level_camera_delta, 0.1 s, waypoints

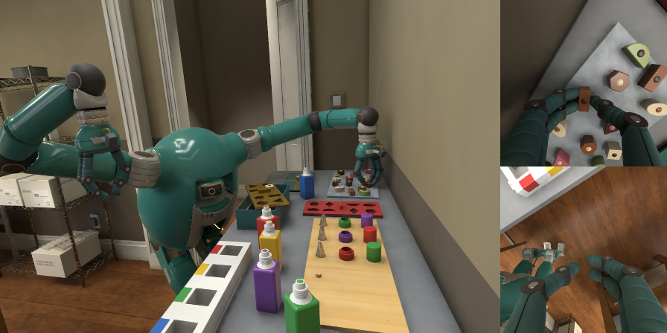R -328 181 631, 0 100 0, -65 0 -76, 12, tips 0 -15 145, 12 14 146, -12 14 147. L 404 349 1059, 0 100 -2, -96 0 -29, 15, tips 0 17 145, 12 -15 147, -12 -15 147. Base. Camera 378, -2 23 97, 100 9 0

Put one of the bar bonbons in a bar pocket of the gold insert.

R500500500500500500499t500500500i500500500m500500500 L500486500501499500485t500496498i500503498m500503498 B500500500
